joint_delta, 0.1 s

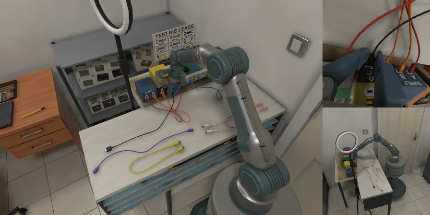R joints 2 39 83 13 55 -7, 677 25 50, 8 18 -98, 2 98 18, 18. Torso joints 90. Base. Camera -101 427 873, 63 -27 -73, -45 -89 -6

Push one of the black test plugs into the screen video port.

R501495513508471494492 B500500500
